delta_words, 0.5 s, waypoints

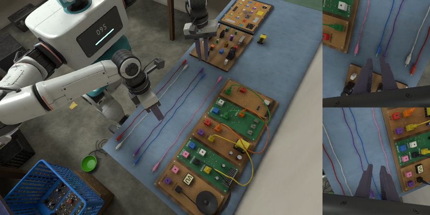R -67 581 269, 22 97 -12, 45 -21 -87, 18. L 138 628 576, 17 97 -17, -96 20 20, 18. Base. Camera 745, -9 89 45, 100 10 0

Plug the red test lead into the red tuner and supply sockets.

R left 138 down 42 near 23 tipnear 12 ccw 12 tipleft 25 L left 58 down 27 away 53 tipaway 26 cw 12 tipright 4 B500500500
